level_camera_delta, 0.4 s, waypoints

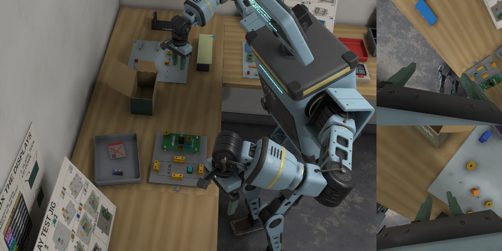R 21 1341 1715, 0 100 -1, -73 1 68, 36. L 144 1125 831, 0 100 0, -53 0 85, 110. Base. Camera 1430, 3 71 70, 100 -5 0

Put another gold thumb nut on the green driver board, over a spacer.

R515504625500442500500 L500499500500500500500 B500500500
